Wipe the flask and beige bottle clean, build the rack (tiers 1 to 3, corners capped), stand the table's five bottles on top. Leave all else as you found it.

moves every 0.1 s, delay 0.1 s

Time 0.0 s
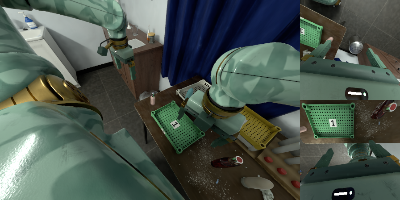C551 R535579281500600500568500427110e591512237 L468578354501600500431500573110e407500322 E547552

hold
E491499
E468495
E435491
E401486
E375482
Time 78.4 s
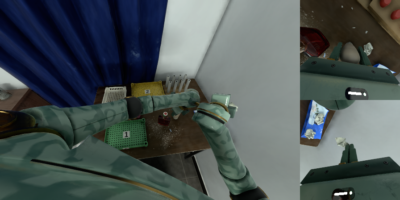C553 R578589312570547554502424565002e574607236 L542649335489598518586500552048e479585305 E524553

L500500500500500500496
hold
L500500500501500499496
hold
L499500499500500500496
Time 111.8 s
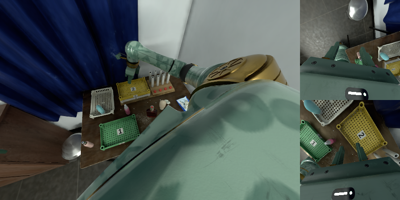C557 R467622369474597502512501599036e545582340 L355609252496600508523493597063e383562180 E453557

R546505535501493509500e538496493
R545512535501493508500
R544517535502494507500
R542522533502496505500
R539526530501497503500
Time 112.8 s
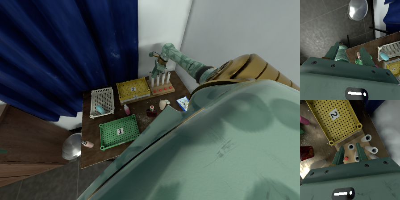C557 R503639397458591499498500600036e563582335 L355609252496600508523493597063e383562180 E453557

hold
hold
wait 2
R499500500
hold
hold
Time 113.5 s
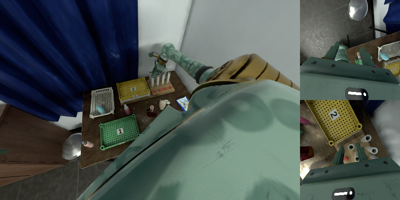C557 R502639397458591499498500600036e563582336 L355609252496600508523493597063e383562180 E453557

hold
R498513500
R495524501
R496523502
R498514501
R500513500
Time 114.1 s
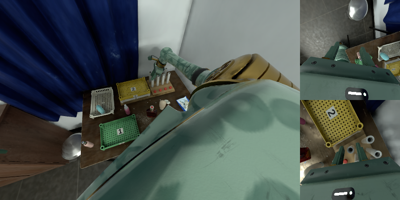C557 R501646397458591499498500600036e558585335 L355609252496600508523493597063e383562180 E453557

R501515500
R501510500
R500503500
hold
R500500499500500500464
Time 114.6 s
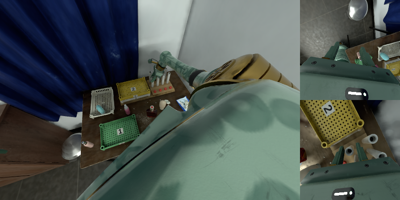C557 R501651397458591499497500600036e556586334 L355609252496600508523493597063e383562180 E453557

hold
R500500500
hold
hold
hold
R500483499
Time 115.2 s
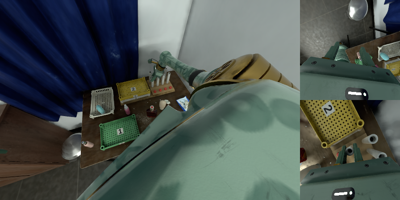C557 R501651397458591499497500600020e556586335 L355609252496600508523493597063e383562180 E453557

R499465498
R494451494
R487448488e514488505
R476453479499497500500
R467461470499494500500
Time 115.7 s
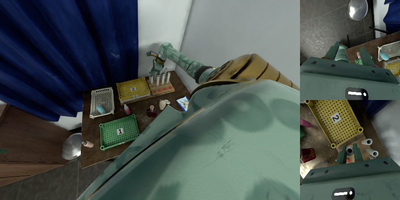C557 R498634395458591500498499600020e563582336 L355609252496600508523493597063e383562180 E453557

R460471462500493500500
R456480457500492501500
R454488454499491501500
R453493453499491501500e475512500
R454498453499491500500e472515497
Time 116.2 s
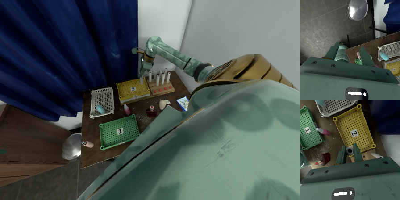C557 R477620376459591494485500599020e559581338 L355609252496600508523493597063e383562180 E453557

R455502453500491500500e469514496
R455505452500491500500e467514494
R456507453500491501500e465515492
R457509453500491501500e464515489
R457511453500491500500e462514487
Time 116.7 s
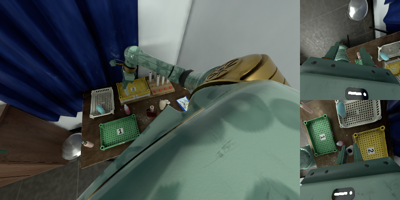C557 R453622350460591487469500595020e543588335 L355609252496600508523493597063e383562180 E453557

R458512453500491500500e461512484
R459513453500491500500e461511481
R459515453500492500500
R459517453500493501500
R461518455500494501500
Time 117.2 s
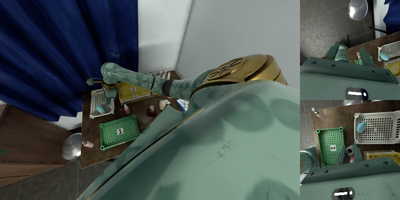C557 R431629325463591481454500589020e521595326 L355609252496600508523493597063e383562180 E453557

R465518459500495501500
R474518469
R482516478
R491510488
R498504497
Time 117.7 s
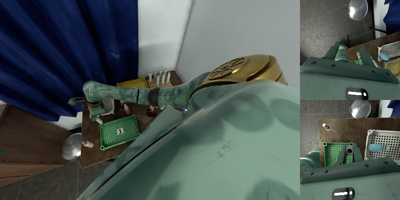C557 R414638306464591478448500585020e507597315 L355609252496600508523493597063e383562180 E453557

hold
hold
hold
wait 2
R501499501
hold
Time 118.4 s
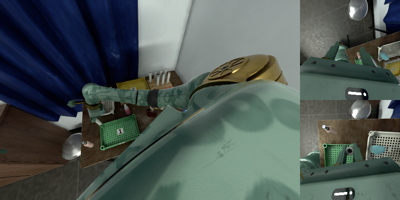C557 R414639305464591479448499585020e506597314 L355609252496600508523493597063e383562180 E453557

hold
hold
R498503498
R495507496
R496510497
R498510499
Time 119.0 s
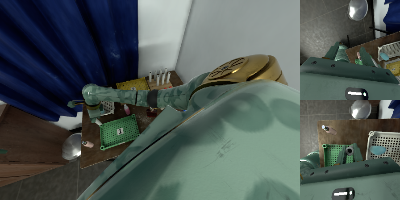C557 R413641305464591479448500585020e505597314 L355609252496600508523493597063e383562180 E453557

R500511500
R501513500
R501514500
hold
R500503500500500500500
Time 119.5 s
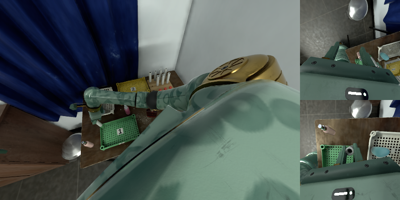C557 R412645305464591478448500585020e505597313 L355609252496600508523493597063e383562180 E453557

hold
hold
R499509499
R498513498
R499515499
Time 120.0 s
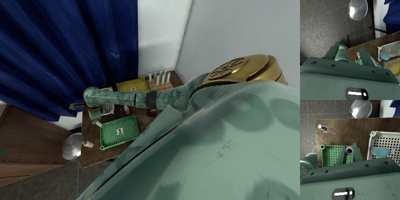C557 R411645305464591478448500585020e504597313 L355609252496600508523493597063e383562180 E453557

hold
R502510500
R503504501500500499514
R503503501
R502502500
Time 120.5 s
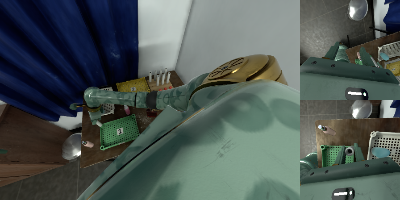C557 R412646305464591478448501585034e505597312 L355609252496600508523493597063e383562180 E453557

hold
hold
R500499500
hold
hold
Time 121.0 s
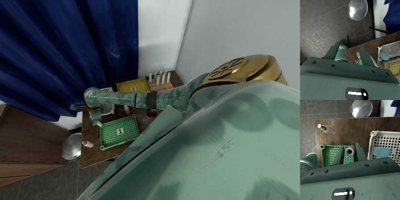C557 R412646304464591478448500585034e505597312 L355609252496600508523493597063e383562180 E453557

hold
R502483501
R504467503
R514459512e510497514
R525459521
R536463531
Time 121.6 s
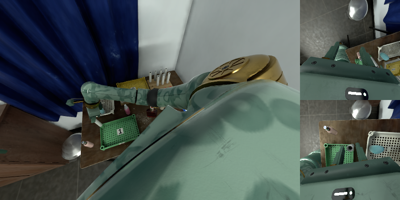C557 R415635307464591478448500585034e507596316 L355609252496600508523493597063e383562180 E453557

R543468538
R547476542500500500500
R548482543
R550487545e545489521
R550492545500502500500e545490515
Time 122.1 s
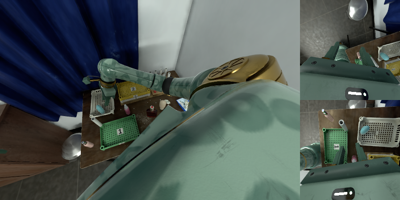C557 R436620326464591478448500586034e526592331 L355609252496600508523493597063e383562180 E453557

R549496546500506500500e545490511
R549500547500509499500e545489508
R548503547500510499500e543489504
R548505546500511500500e540489501
R548508547500512500500e537490498
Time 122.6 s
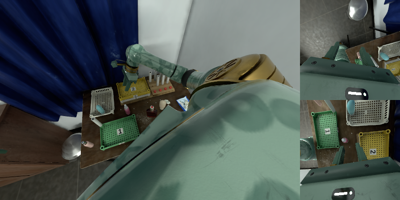C557 R462619351462591482459500591034e549586336 L355609252496600508523493597063e383562180 E453557

R547510546500512500500e531492497
R546512546501512499500e525493496
R545514546501512499500e520494496
R546516546501512500500e515495496
R546519546500511500500e510497497
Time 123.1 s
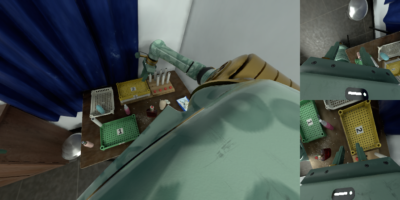C557 R487625376459591491480500598034e565582334 L355609252496600508523493597063e383562180 E453557

R544521545500510500500e502499500
R541523542501509500500e496501502
R534523534501507499500
R525520524500504499500
R513512513
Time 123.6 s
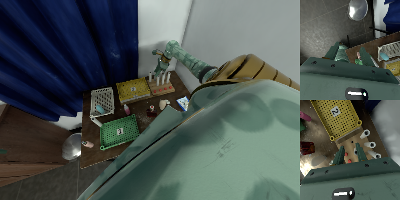C557 R509636398457590498496500600034e566581335 L355609252496600508523493597063e383562179 E453557

hold
R499501500
hold
R500502499
R500514499
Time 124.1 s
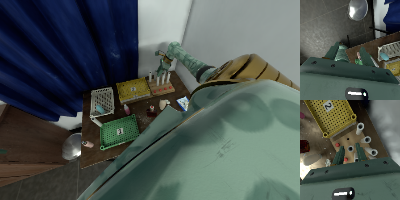C557 R512639401458591499498500600034e563581336 L355609252496600508523493597063e383562180 E453557

R500527500
R499529500
R500523500501501500500
R500512500
hold
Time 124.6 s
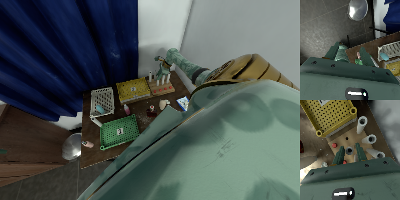C557 R512650401458591499498500600034e559585335 L355609252496600508523493597063e383562179 E453557

hold
R501500500500500500465
hold
R500499499
hold
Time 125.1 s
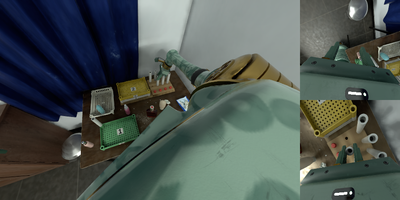C557 R512652401458591499498500600020e558585335 L355609252496600508523493597063e383562180 E453557

hold
hold
R500484499
R498469497
R491462488
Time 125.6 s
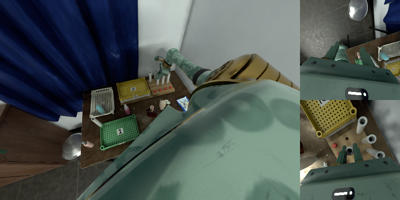C557 R512647401458591500498500600020e560585334 L355609252496600508523493597063e383562179 E453557

R482463476
R474467463499499500500
R469473454499497500500e517498492
R467480448499492500500e510501493
R467486446499487501500e504503496
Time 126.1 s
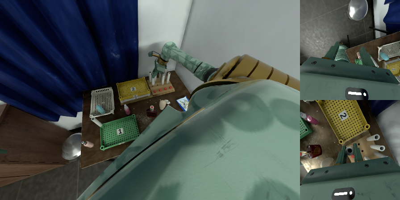C557 R500630385459591499496499600020e571581332 L355609252496600508523493597063e383562180 E453557

R467492444499483501500e498505497
R467497442499481500500e493507498
R468501442499481500500e488510498
R468505442499481500500e484514497
R469509443499482500500e481517494
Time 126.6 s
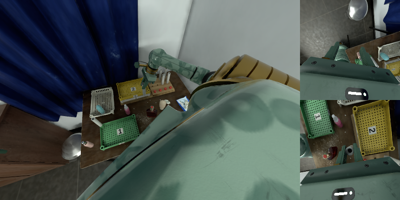C557 R483628355461591486466500594020e570584330 L355609252496600508523493597063e383562180 E453557

R470512444500484501500e478520491
R472514447500490501500e480521487
R475516452e481521484
R481518463500499500500e485519484
R488517475e490515486
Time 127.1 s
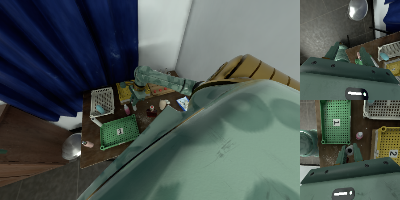C557 R469635328464591479448500586020e560595325 L355609252496600508523493597063e383562180 E453557

R494510487
R498503496
hold
hold
R500504500
R499509499
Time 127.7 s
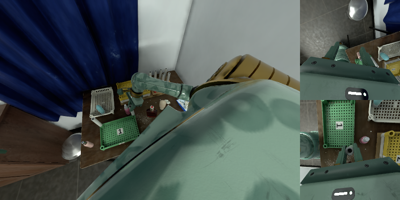C557 R466639323464591479448500586020e557599321 L355609252496600508523493597063e383562180 E453557

R499512499
R500512500
R501512500
R501514500500500500500
R499508500
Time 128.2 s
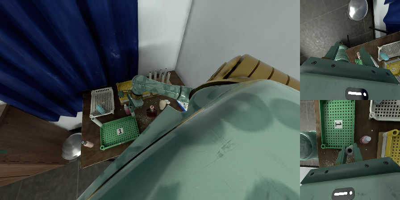C557 R466645323464591478448500585020e556600319 L355609252496600508523493597063e383562180 E453557

R500504500
hold
hold
R499509499
R498513499
R497515499
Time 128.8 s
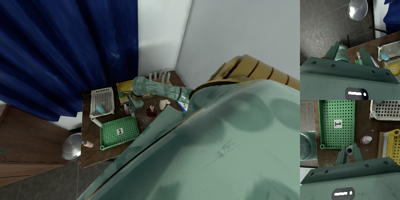C557 R466646323464591478448500586020e556600318 L355609252496600508523493597063e383562180 E453557

hold
R499509499
R500504500500500500514
R500503500e499502496
hold
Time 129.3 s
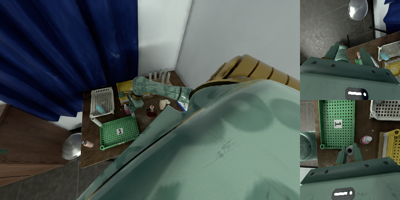C557 R466646323464591478448500586029e557600318 L355609252496600508523493597063e383562180 E453557

R500498499501500500500
hold
hold
hold
R501483501
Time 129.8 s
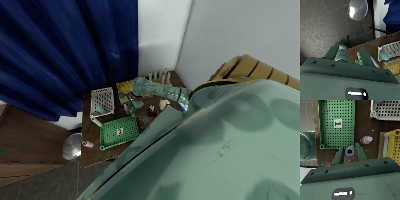C557 R466646322464591478448500586034e556601317 L355609252496600508523493597063e383562180 E453557

R502468502
R506467509
R511475518
R517481534500501500500e512484515
R521488548500504500500e514484513
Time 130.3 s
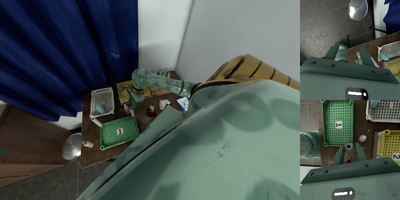C557 R468634327464591479448500586034e559595324 L355609252496600508523493597063e383562180 E453557

R523495558499513500500e515486509
R522499562500521500500e513489505
R522501565500528500500e510492502
R520502565501531500500e505495502
R520504566501533500500e501497503
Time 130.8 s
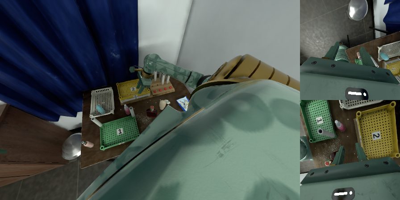C557 R479631356459591489474500597034e565589328 L355609252496600508523493597063e383562180 E453557

R520505566501533500500e495499504
R520506566500532500500e490499506
R520507565500530500500e484499508
R519508564501526500500
R518509560501521500500
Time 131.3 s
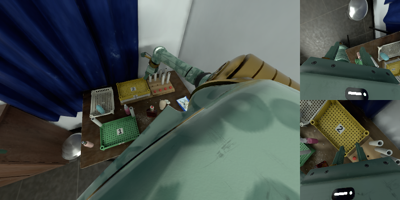C557 R490634391460591512530501595034e562587332 L355609252496600508523493597063e383562180 E453557

R514511547501512500500
R509512534
R505509518
hold
hold
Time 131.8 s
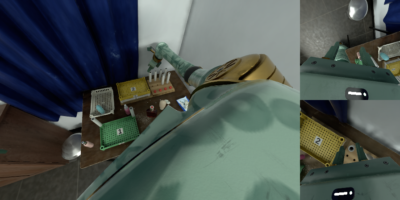C557 R496639413462591519548501588034e550584338 L355609252496600508523493597063e383562179 E453557

hold
hold
hold
R499500500
R499499499
R499499499
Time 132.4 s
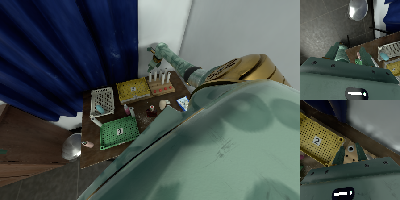C557 R496640413463591520548500588034e550584338 L355609252496600508523493597063e383562180 E453557

hold
hold
R500514500
R500528501
R500530500
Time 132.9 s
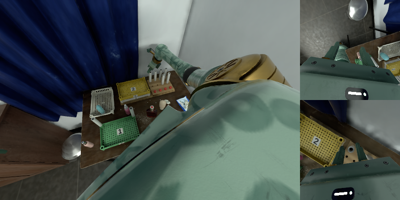C557 R496644413463591520548500588034e549584338 L355609252496600508523493597063e383562180 E453557

R500521500
R501511500
hold
hold
R501500499500501500466
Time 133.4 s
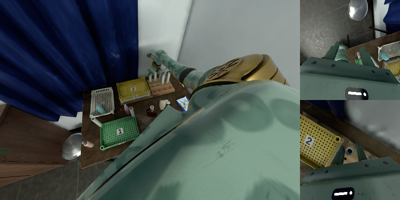C557 R496651413463591520548500588034e544586337 L355609252496600508523493597063e383562180 E453557

hold
R500499500
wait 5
R501499500
hold
hold
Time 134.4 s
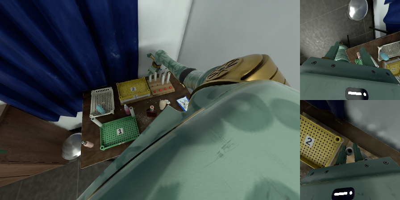C557 R496651413463591520549500587021e545586337 L355609252496600508523493597063e383562180 E453557

hold
R500483499500498500500
R498465496500496499500
R493454487500492499500
R486453476500487500500
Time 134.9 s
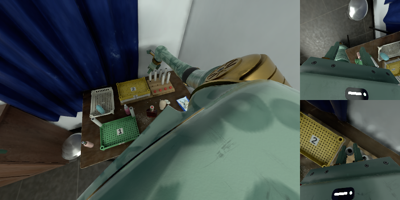C557 R495642412463591519545500589021e548585337 L355609252496600508523493597063e383562180 E453557

R478455465500483500500
R474461455499481500500
R470469447499480500500
R470476445499479500500
R469482442499478500500e499504497
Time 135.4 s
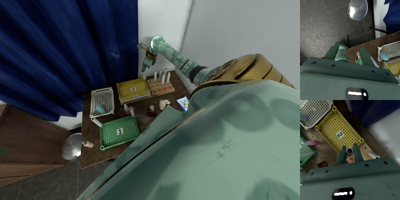C557 R483622391459591508516499599021e557583337 L355609252496600508523493597063e383562180 E453557

R469487440499478500500e494506497
R468492438499477500500e490506498
R469494439499477500500e486506499
R470498439499476500500e482508498
R470500438499476500500e478510496
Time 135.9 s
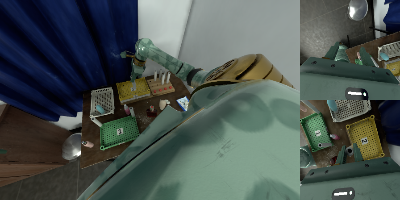C557 R467617360460591490476500597021e553585336 L355609252496600508523493597063e383562180 E453557

R470503438499476500500e474511495
R470505439499476501500e471511493
R472507440499477501500e469512490
R473508440500477500500e466512488
R473510441500478500500e464512485
